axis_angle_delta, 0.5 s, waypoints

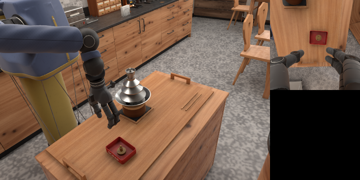R 776 -310 253, 1 0 -100, 97 -23 1, 70, tips 0 -47 177, 15 45 178, -15 45 178. Base. Camera 1296 -821 863, -47 69 -55, 85 51 -8

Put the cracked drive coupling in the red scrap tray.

position: 0.0 -0.1 0.3; rotation: -0.20 0.98 -0.01 0.3; gripper: 7.0; thumb: 0.0 0.0 0.0; index: 0.0 0.0 0.0; middle: 0.0 0.0 0.0
